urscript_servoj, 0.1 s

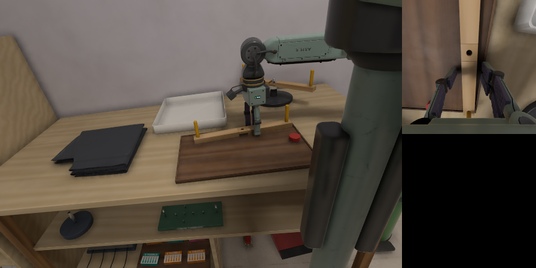R joints 28 100 -82 119 -78 92 -13, 578 224 33, 0 0 -100, 97 25 0, 52. Torso joints 550. Base. Camera -95 243 417, 84 21 -51, 16 -98 -15
servoj([0.4934, 1.7395, -1.4228, 2.0764, -1.3537, 1.6135, -0.2263])
rq_move(144)
set_torso([0.550])
set_base([0.000, 0.000, 0.0000])

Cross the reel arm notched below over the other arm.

servoj([0.4932, 1.7408, -1.4211, 2.0756, -1.3516, 1.6148, -0.2267])
rq_move(229)
set_base([0.000, 0.000, -0.0001])
